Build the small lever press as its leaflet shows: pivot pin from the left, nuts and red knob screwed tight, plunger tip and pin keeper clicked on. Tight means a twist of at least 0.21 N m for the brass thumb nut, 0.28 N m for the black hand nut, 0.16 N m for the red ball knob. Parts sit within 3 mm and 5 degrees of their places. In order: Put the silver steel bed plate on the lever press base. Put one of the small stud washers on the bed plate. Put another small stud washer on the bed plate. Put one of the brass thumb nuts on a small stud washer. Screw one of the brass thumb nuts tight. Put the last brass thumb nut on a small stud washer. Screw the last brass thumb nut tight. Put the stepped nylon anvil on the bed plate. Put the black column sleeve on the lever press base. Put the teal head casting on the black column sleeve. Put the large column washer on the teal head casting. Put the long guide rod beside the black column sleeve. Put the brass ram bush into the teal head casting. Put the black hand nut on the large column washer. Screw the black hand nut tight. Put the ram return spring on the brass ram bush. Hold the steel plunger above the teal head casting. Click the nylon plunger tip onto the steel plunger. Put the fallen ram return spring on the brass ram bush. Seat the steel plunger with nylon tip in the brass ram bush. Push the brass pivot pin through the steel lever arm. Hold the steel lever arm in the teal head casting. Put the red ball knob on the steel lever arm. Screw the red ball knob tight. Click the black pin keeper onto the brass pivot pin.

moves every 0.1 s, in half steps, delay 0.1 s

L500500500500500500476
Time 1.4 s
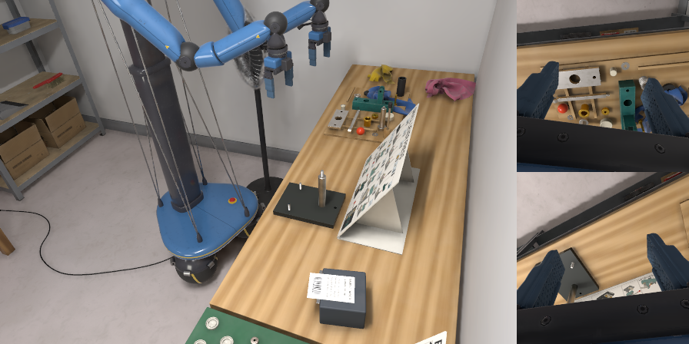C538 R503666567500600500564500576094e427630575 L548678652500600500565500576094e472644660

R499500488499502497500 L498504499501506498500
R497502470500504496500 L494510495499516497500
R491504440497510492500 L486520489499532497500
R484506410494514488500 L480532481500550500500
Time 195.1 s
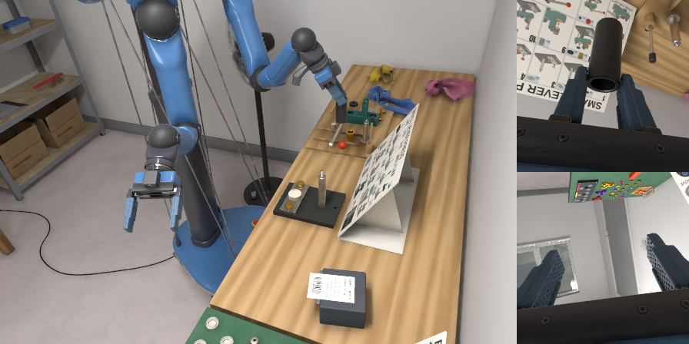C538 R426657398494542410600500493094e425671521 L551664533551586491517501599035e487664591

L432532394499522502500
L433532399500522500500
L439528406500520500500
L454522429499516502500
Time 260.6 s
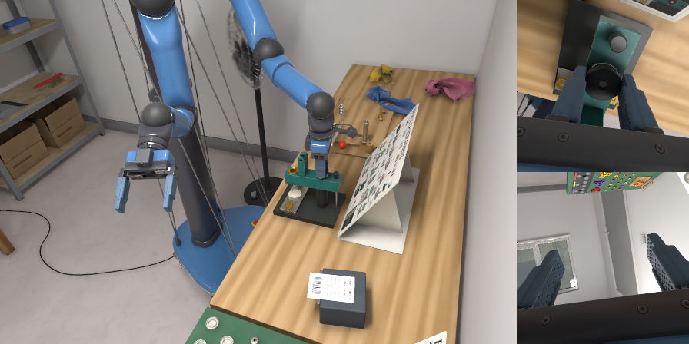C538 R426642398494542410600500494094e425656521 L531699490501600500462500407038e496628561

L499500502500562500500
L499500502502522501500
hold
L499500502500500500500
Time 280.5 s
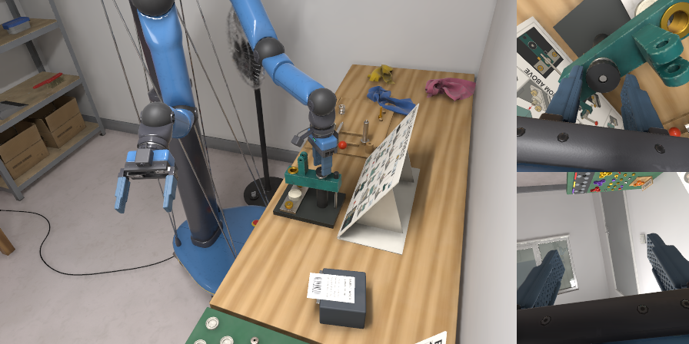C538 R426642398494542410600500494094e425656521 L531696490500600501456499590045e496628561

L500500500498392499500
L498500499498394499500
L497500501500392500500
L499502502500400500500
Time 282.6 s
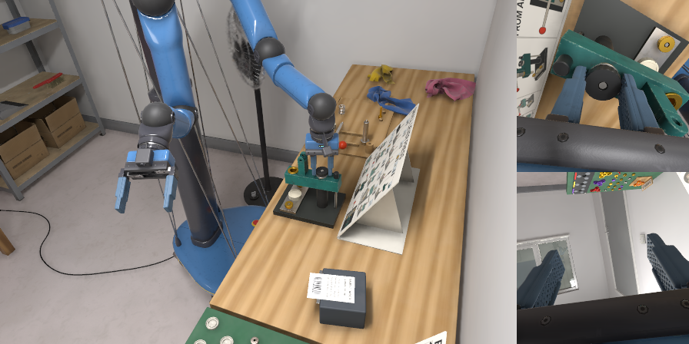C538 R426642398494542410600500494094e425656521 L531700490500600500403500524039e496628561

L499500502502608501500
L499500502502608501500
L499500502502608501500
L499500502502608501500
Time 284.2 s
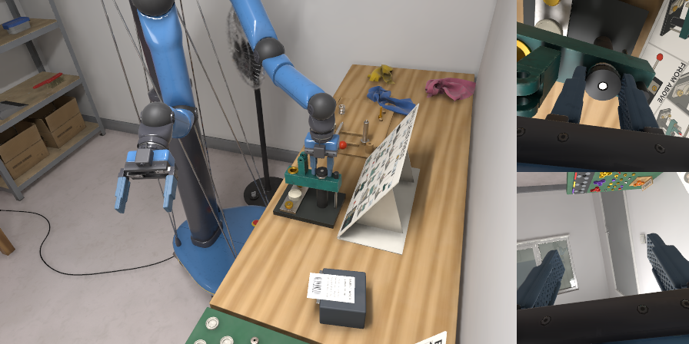C538 R426642398494542410600500494094e425656521 L531700490500600499591500459039e496628561

L501500498501608498500
L498500499500608500500
L498500499500608500500
L498500499500608500500
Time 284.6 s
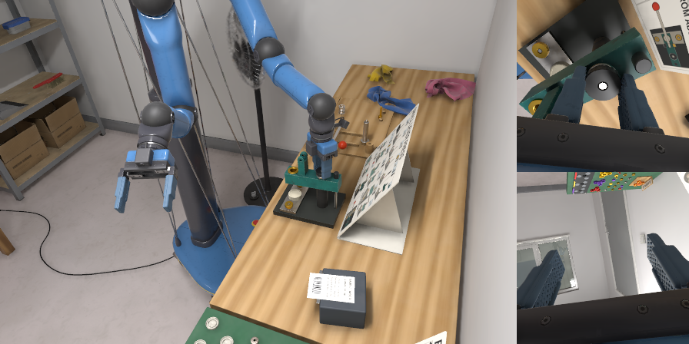C538 R426642398494542410600500494094e425656521 L531700490500600499532499405039e496628561

L498500499500608500500
L498500499500608500500
L498500499502608501500
L498500499502582501500
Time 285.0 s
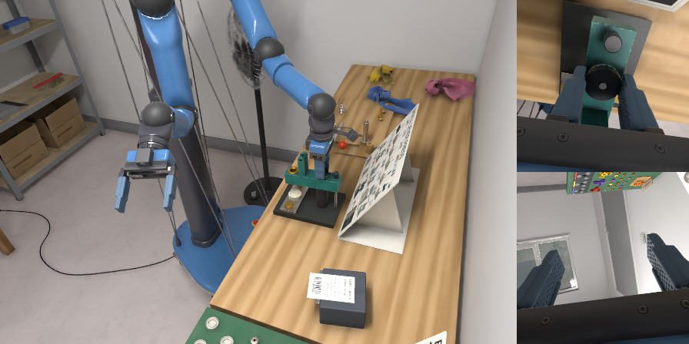C538 R426642398494542410600500494094e425656521 L531700490500600499451499413039e496628561

L498500499500538500500
hold
hold
L498500499500500500510
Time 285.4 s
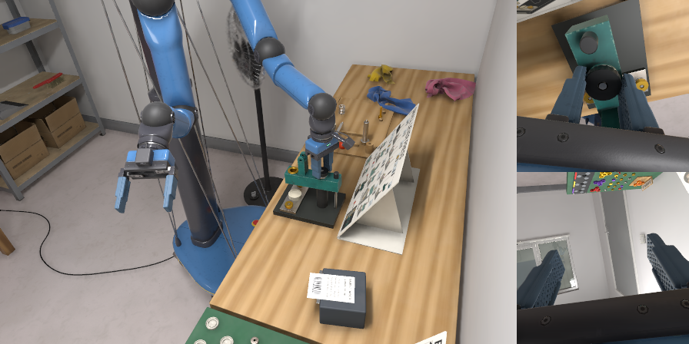C538 R426642398494542410600500494094e425656521 L531700490500600499423499437039e496628561

L498500499500500500506
hold
hold
L500498500
L500482500
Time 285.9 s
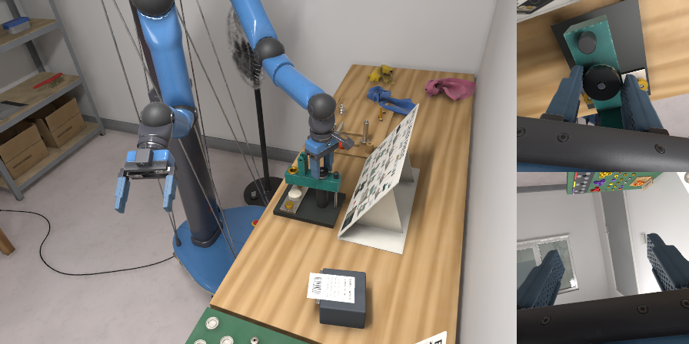C538 R426642398494542410600500494094e425656521 L530700489500600499422499437045e496628561

L499470502500492500500
L499478502500454500500
L499494502501412498500
L500500500501396498500
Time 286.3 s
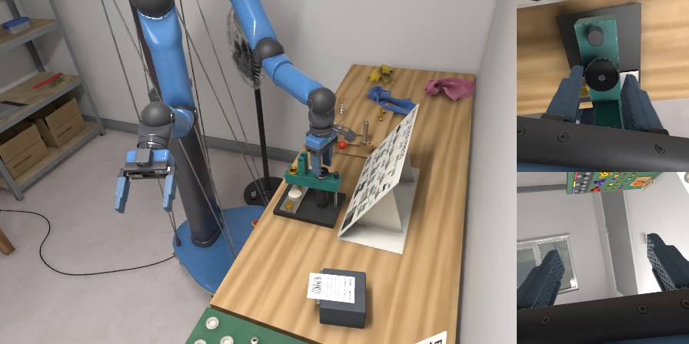C538 R426642398494542410600500494094e425656521 L530696490500600499440499420045e496629562

L500500500500392500500
L500500500500392500500
L502500501500392500500
L500498500498392499500
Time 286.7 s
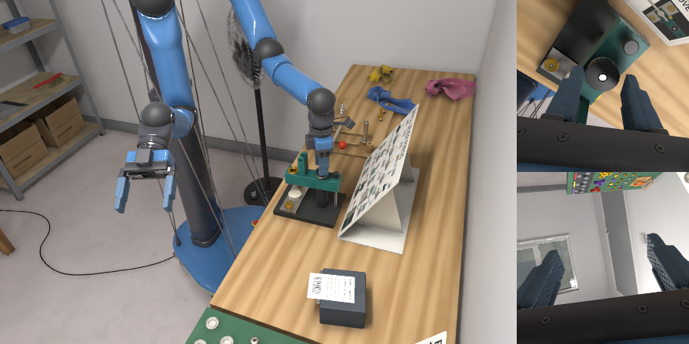C538 R426642398494542410600500494094e425656521 L530696490500600500518500402045e496629561

L500498500499392497500
L500500500501394498500
L500500500500394500500
L500500500498392499500
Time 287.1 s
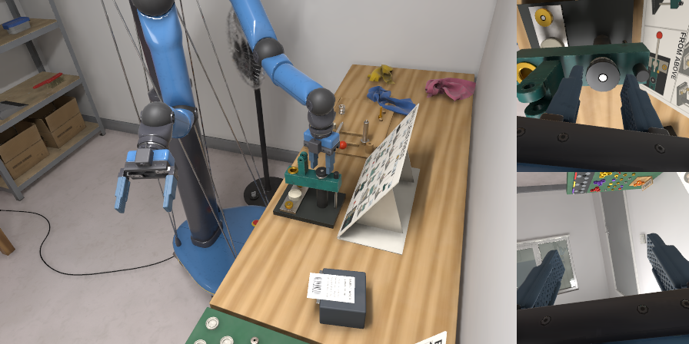C538 R426642398494542410600500494094e425656521 L530696489501600500585499447045e496628561

L499500502498392499500
L499500502500392500500
L500500500500392500500
L500498500498394499500
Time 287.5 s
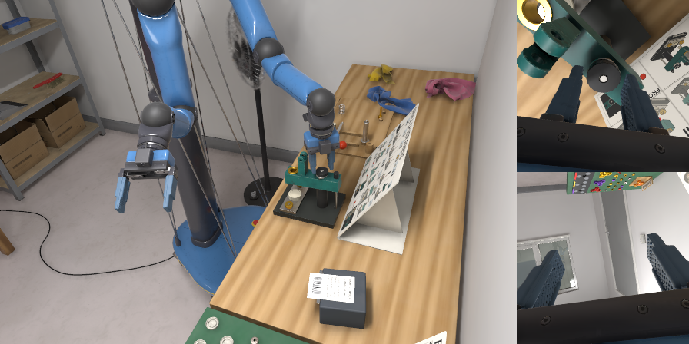C538 R426642398494542410600500494094e425656521 L530696490501600501596499527045e496628561

L500498500498394499500
L500500500500392500500
L500500500500392500500
L500498500498392499500
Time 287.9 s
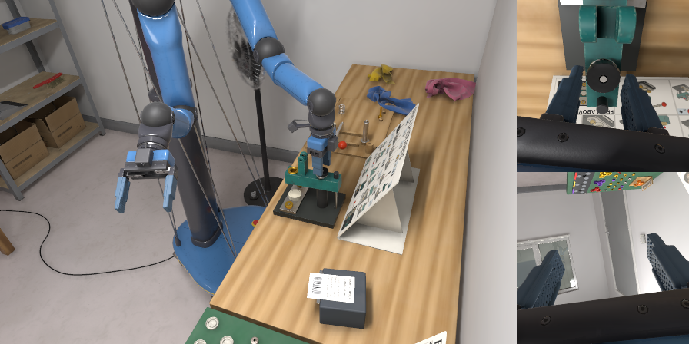C538 R426642398494542410600500494094e425656521 L530696490500600501546499589045e496627560

L500498500498392499500
L499500502500392500500
L499500502500392500500
L500498500499394497500
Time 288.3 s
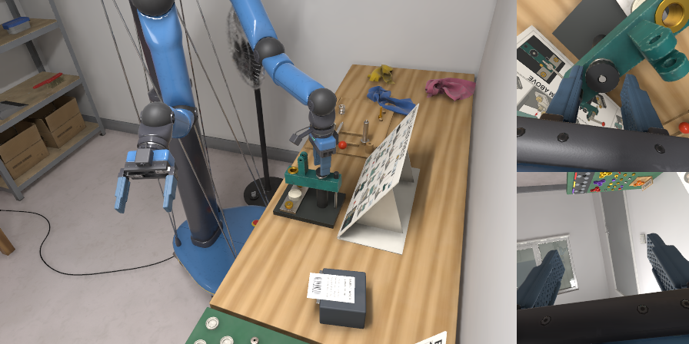C538 R426642398494542410600500494094e425656521 L530696490499600501465499594045e496628561

L500498500499394497500
L500500500498392499500
L500500500500392500500
L499500502500392500500
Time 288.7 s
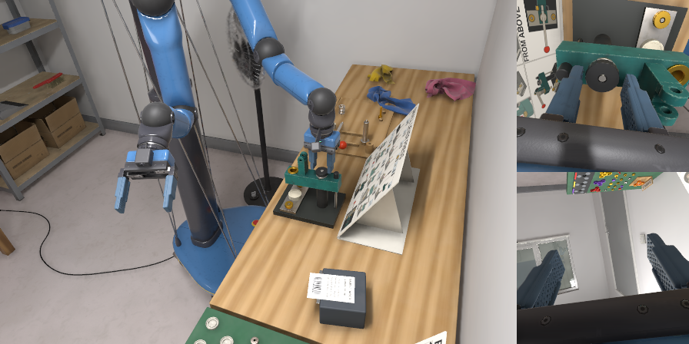C538 R426642398494542410600500494094e425656521 L530696490500600500408500538045e496628561

L500502500498400499500
L500516500498438499500
L499528502
L499520502500498500500
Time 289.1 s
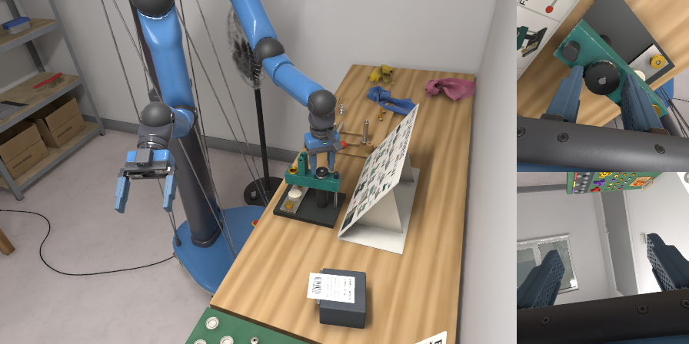C538 R426642398494542410600500494094e425656521 L530698490500600500402500481045e496628561

L500506500500500500500
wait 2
L500500500500500500460
L500500500500500500460
L500498500500500500460
hold
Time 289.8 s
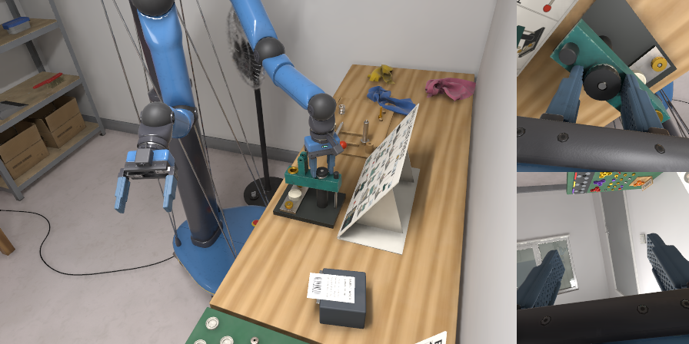C538 R426642398494542410600500494094e425656521 L530700490500600500402500480045e496628561

L498500499500500500461
hold
L498500499500526500500
L498500499500572500500
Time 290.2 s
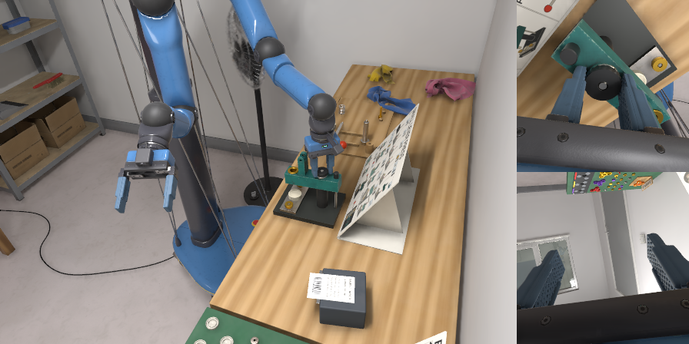C538 R426642398494542410600500494094e425656521 L531700490500600500402500480039e496627561

L500500500500602500500
L499500502500612500500
L499500502500614500500
L500500500500612500500
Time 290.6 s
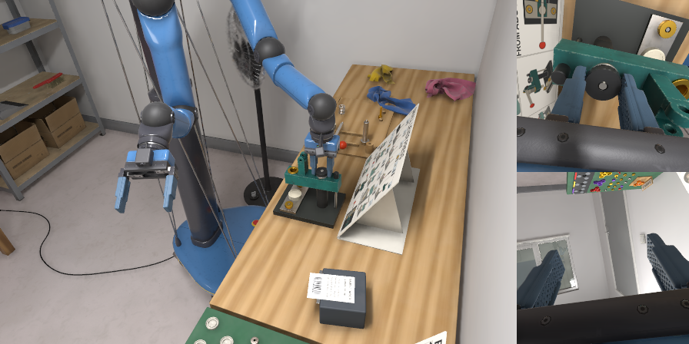C538 R426642398494542410600500494094e425656521 L531700490500600500412500547039e496628561

L500500500500612500500
L500500500500612500500
L500500500502612501500
L500500500502612501500
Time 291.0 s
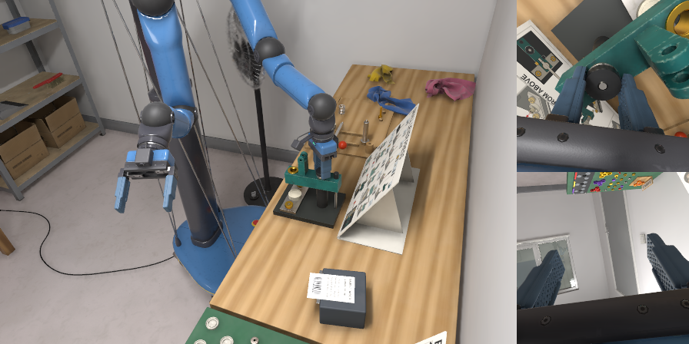C538 R426642398494542410600500494094e425656521 L531700490500600500478500597039e496628561

L500500500500612500500
L502500501500614500500
L500500500501614498500
L501500498501612498500
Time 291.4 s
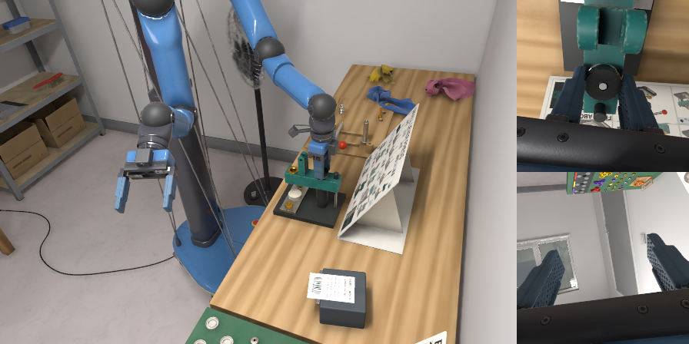C538 R426642398494542410600500494094e425656521 L531700490500600499560501580039e496628561

L501500498503612499500
L501500498501612498500
L501500498501612498500
L501500498501614498500
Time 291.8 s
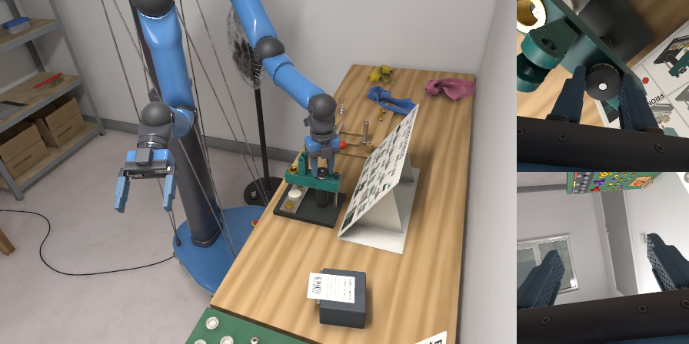C538 R426642398494542410600500494094e425656521 L531700490500600499600500507039e497627561

L501500498500614500500
L501500498500612500500
L501500498500586500500
L501500498500540500500
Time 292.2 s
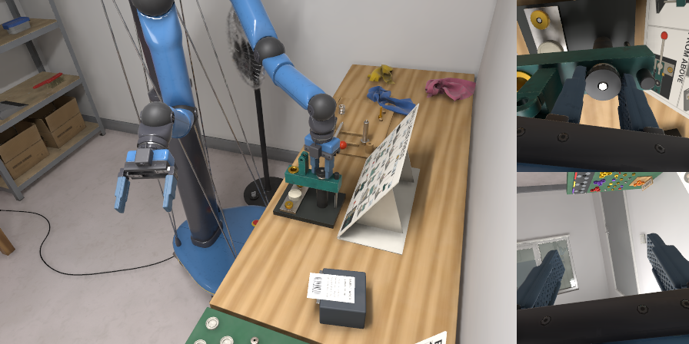C538 R426642398494542410600500494094e425656521 L531700490500600500570500429039e497627560

L501500498500512500500
hold
L501500498500500500500
L501500498500510500500
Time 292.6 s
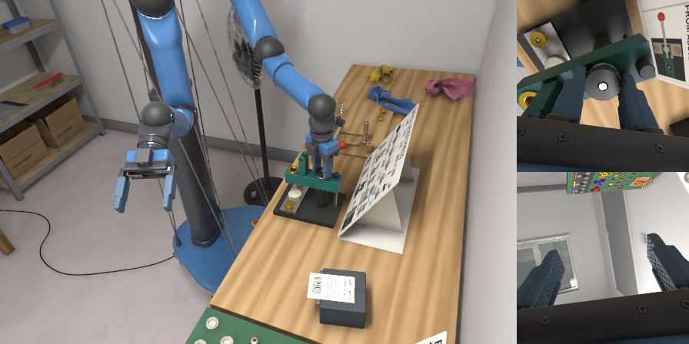C538 R426642398494542410600500494094e425656521 L531700490500600500556500417039e496627561

L501500498500530500500
L501500498500544500500
L501500498500548500500
L501500498500550500500
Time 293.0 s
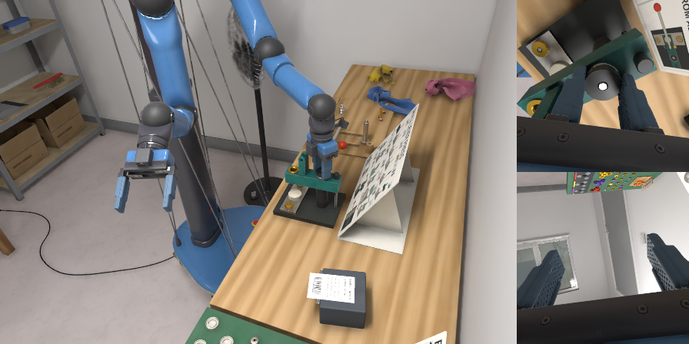C538 R426642398494542410600500494094e425656521 L531700490500600500539500408039e496627561

L501500498500550500500
L501500498500550500500
L501500498500550500500
L501500498500550500500
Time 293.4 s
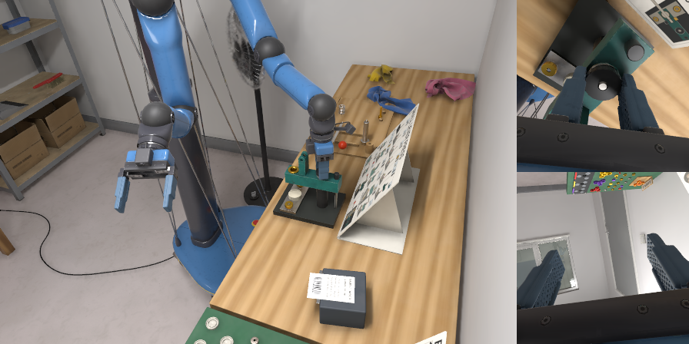C538 R426642398494542410600500494094e425656521 L531700490500600500503500400038e497627560

L501500498500550500500
L499500497498544499500
L499500497498532499500
L499500497500522500500
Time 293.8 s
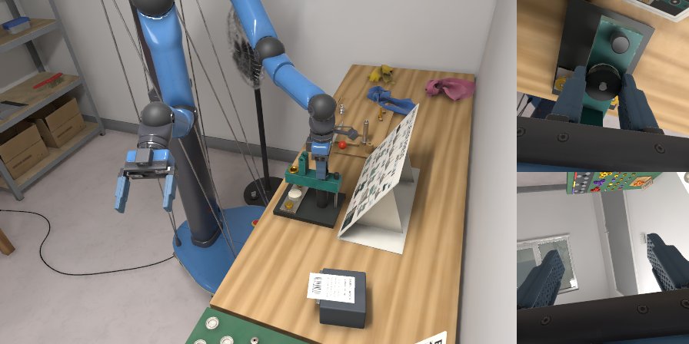C538 R426642398494542410600500494094e425656521 L531700490500600500470500405038e496627561

L499500497500520500500
L499500497500520500500
L500500500500494500500
hold
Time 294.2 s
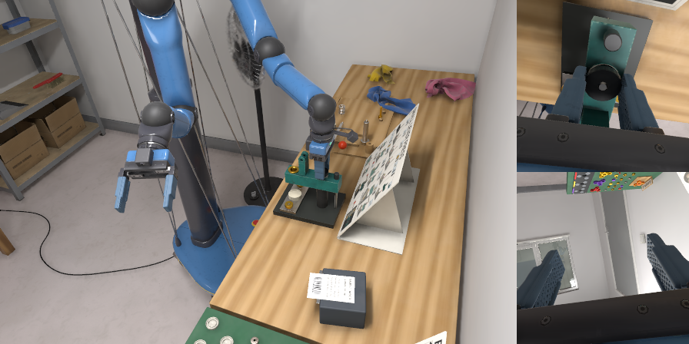C538 R426642398494542410600500494094e425656521 L531700490500600500458500409038e496627560

hold
hold
hold
L498500499500520500500
L498500499500544500500
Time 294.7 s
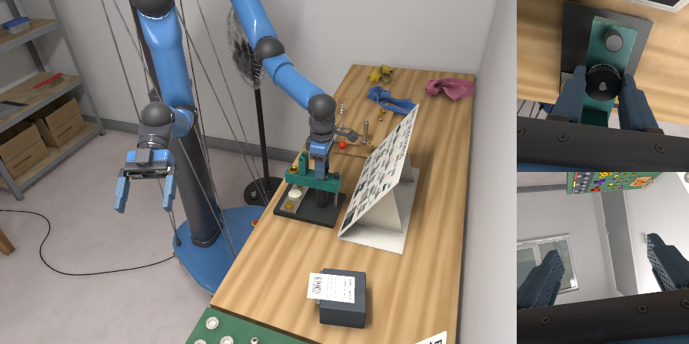C538 R426642398494542410600500494094e425656521 L531700490500600500461500408038e496627561

L500500500500558500500
L500500500500556500500
L500500500500536500500
hold
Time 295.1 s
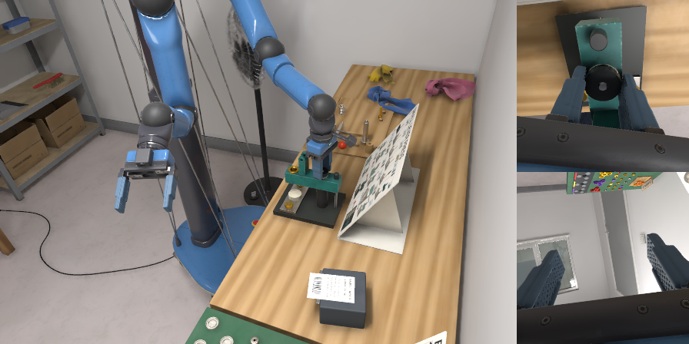C538 R426642398494542410600500494094e425656521 L531700490500600500432500426039e496627561

hold
L500500500500502500510
L500500500500502500506
hold
hold
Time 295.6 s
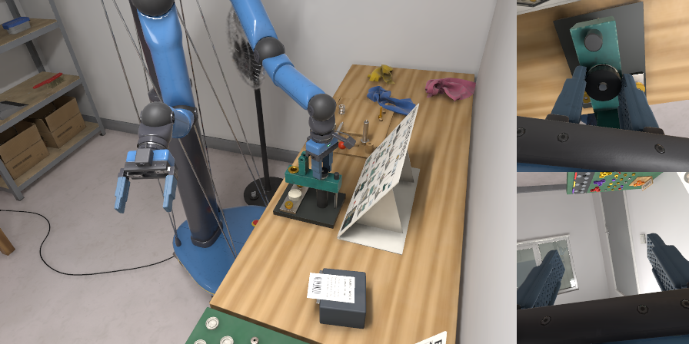C538 R426642398494542410600500494094e425656521 L531700490500600500429500430038e496627561

hold
hold
L500496500
L500486500
L499474502
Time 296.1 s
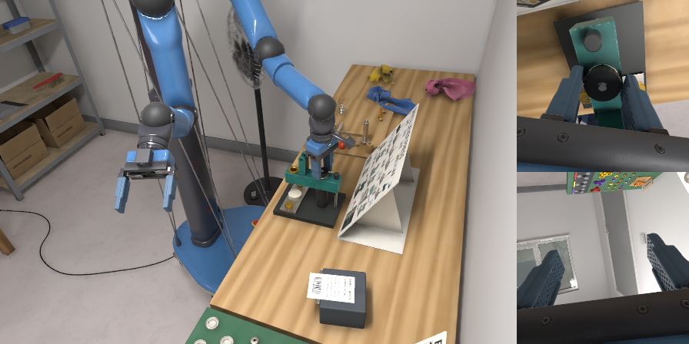C538 R426642398494542410600500494094e425656521 L531700489500600500428500430044e496627561

L502464514500492500500
L508462530500480500500
L516478559500460500500
L523496585500444500500
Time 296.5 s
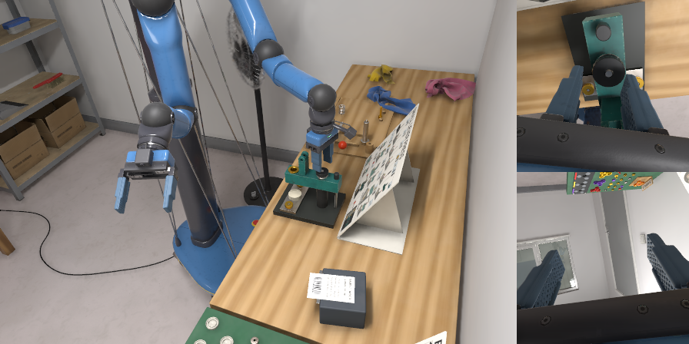C538 R426642398494542410600500494094e425656521 L531693492500600499433500426044e495631564

L526510602502434501500
L529518610502428501500
L530522612502426501500
L528522611500424500500
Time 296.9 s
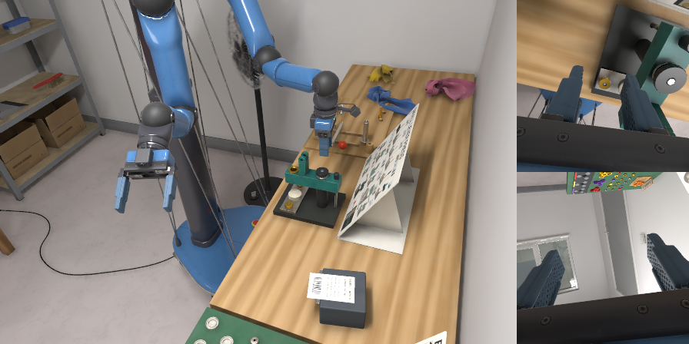C538 R426642398494542410600500494094e425656521 L537694513500600499475500403044e493643580

L529522610500424500500
L529522610502426501500
L529520610502426501500
L529520610502426501500
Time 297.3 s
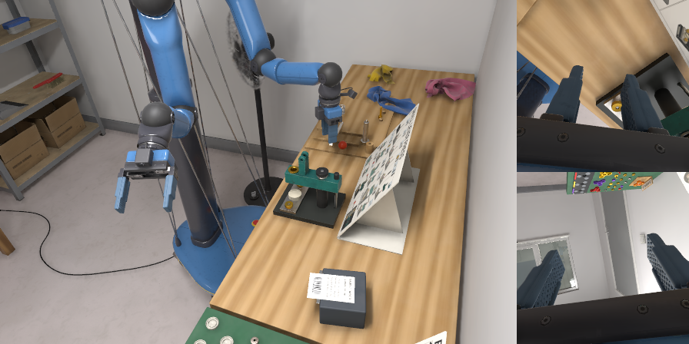C538 R426642398494542410600500494094e425656521 L543699538500600499532499405044e489650597

L529522610503426499500
L527522609501426498500
L527520609500426500500
L529520610502426501500
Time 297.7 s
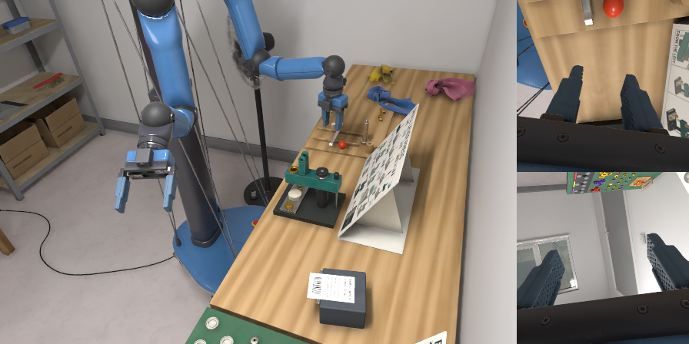C538 R426642398494542410600500494094e425656521 L549703562500600499579500438044e484654609

L530520608503426499500
L530520608501426498500
L529522610501426498500
L529522610503426499500
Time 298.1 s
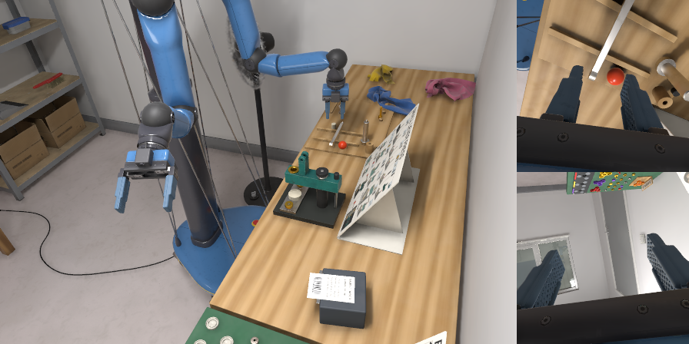C538 R426642398494542410600500494094e425656521 L555708587500600499600500491044e481655615

L530524608502428501500
L530526608502428501500
L532526609503426499500
L533526607501426498500
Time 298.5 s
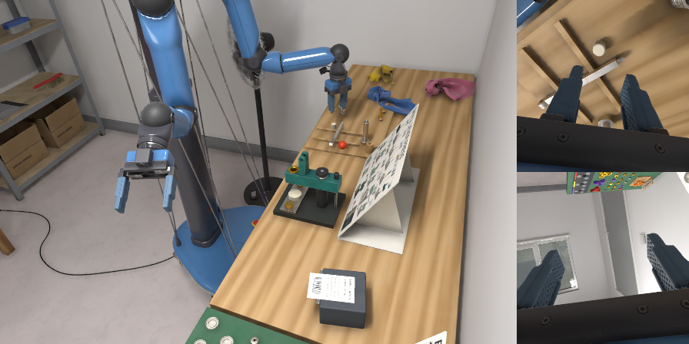C538 R426642398494542410600500494094e425656521 L561713611499600499588501547044e482655619

L530526603501430498500
L525522595503436499500
L519516571502452501500
L514510545503470499500
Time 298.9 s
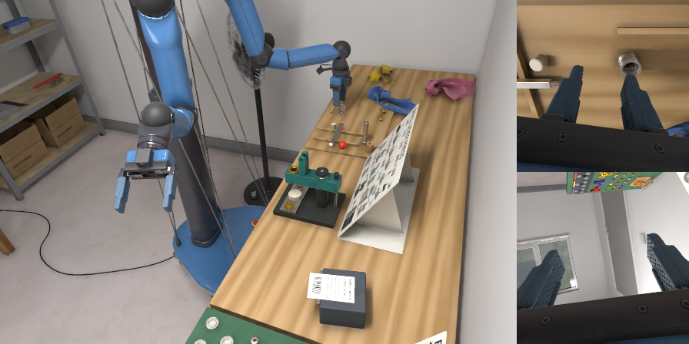C538 R426642398494542410600500494094e425656521 L567719634500600499552501586044e488654623

L507506521503486499500
hold
hold
hold
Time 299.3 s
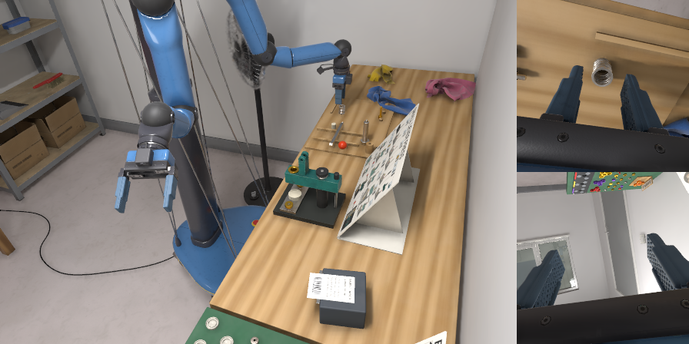C538 R426642398494542410600500494094e425656521 L569721640500600500539500592044e491653625

L508510497500502500497
L515522496
L512538497498502499500
L507546499
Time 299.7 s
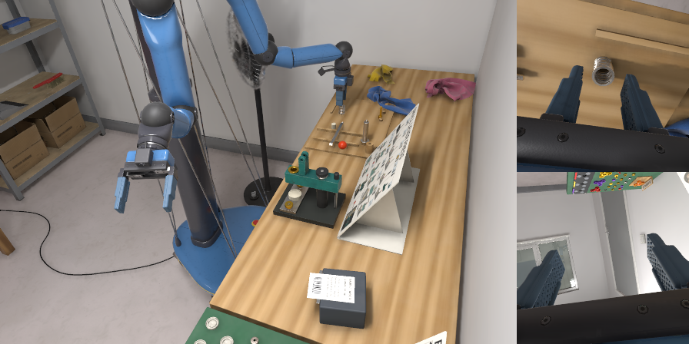C538 R426642398494542410600500494094e425656521 L570723639499600500540500592044e493652625

L501538498
L500522500
L500508500
L500502500
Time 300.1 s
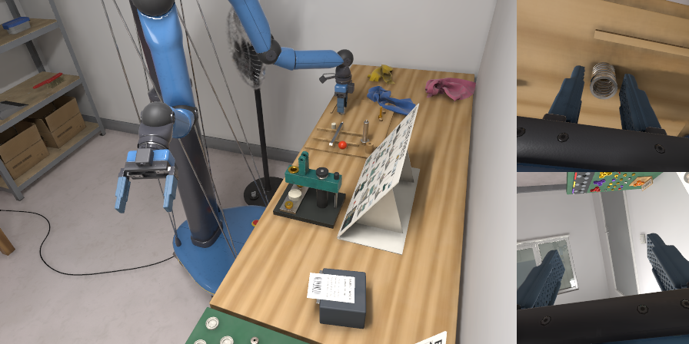C538 R426642398494542410600500494094e425656521 L571731639500600499540501592041e495652625

hold
hold
L500498500500500500460
hold
hold
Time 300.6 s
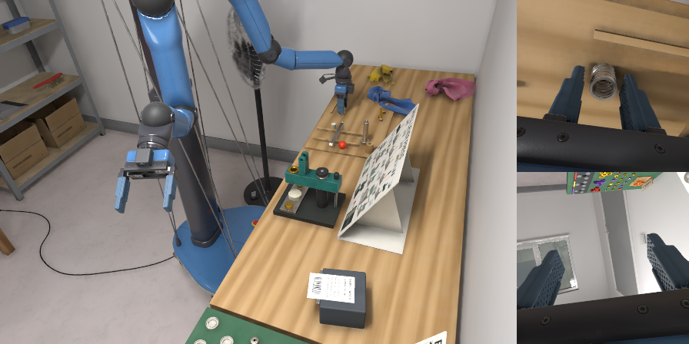C538 R426642398494542410600500494094e425656521 L571732639500600499540500592041e495651625

hold
L500500500
hold
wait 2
L500488500
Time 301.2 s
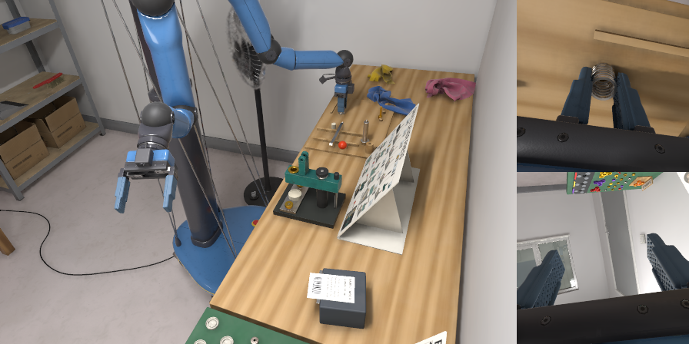C538 R426642398494542410600500494094e425656521 L571732639500600499540500592027e495651625

L497472496
L490458480
L480452459
L466454432
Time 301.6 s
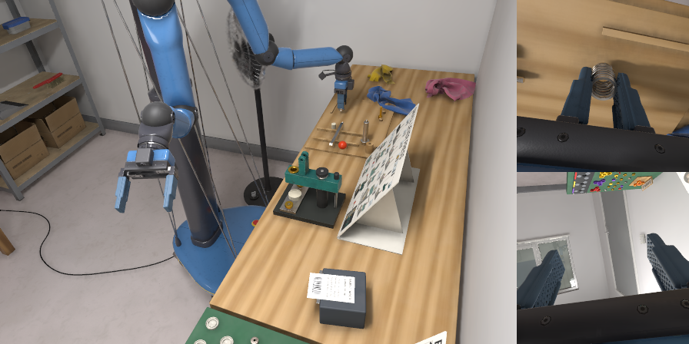C538 R426642398494542410600500494094e425656521 L570725636500600500540500592027e493652624

L457460410500500500500
L451464399
L449466393
L449468391
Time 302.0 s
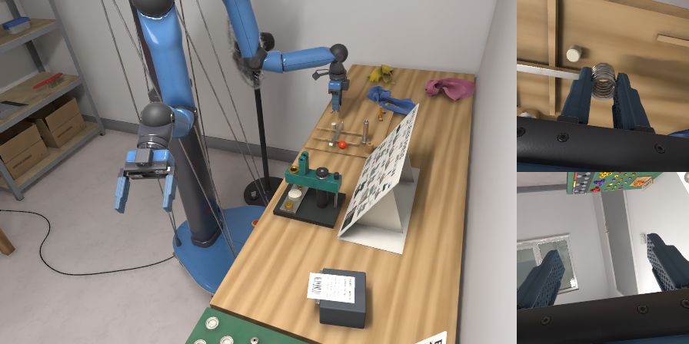C538 R426642398494542410600500493094e425656521 L560716616501600500540499592027e482655620

L449468391
L449468393
L449466393
L448466392
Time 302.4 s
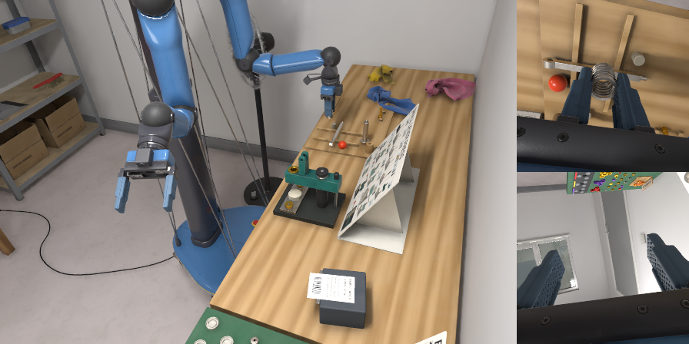C538 R426642398494542410600500493094e425656521 L550708592501600500540500592027e474656618

L449468391
L449468391
L449466391
L449466391
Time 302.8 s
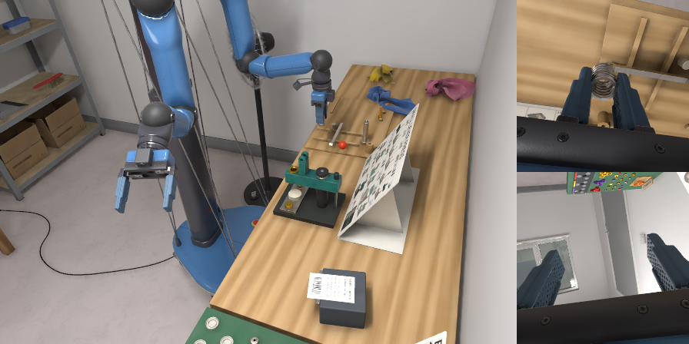C538 R426642398494542410600500493094e425656521 L539701568500600500540500592027e475655616

L449466391
L450466391
L450466391
L449466389
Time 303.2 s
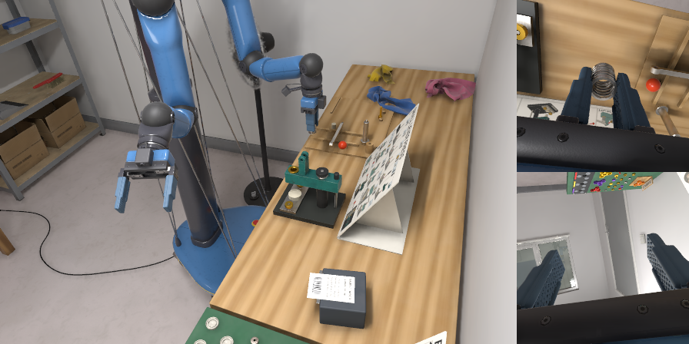C538 R426642398494542410600500493094e425656521 L528693544500600500540500591027e479654607

L449466391
L449466391498502499500
L449468391
L450478396
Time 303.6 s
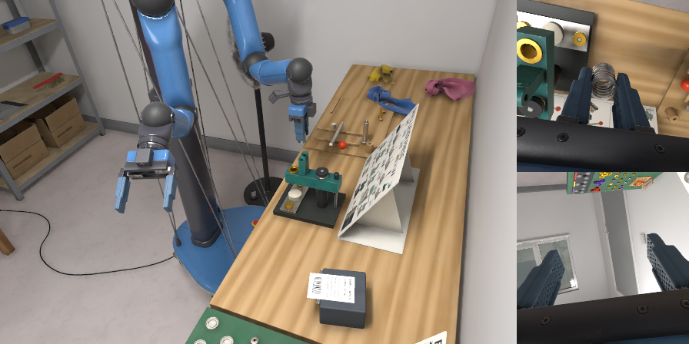C538 R426642398494542410600500493094e425656521 L517686520501600500541500591027e483650592

L455494405
L466520428
L479538452
L489540477
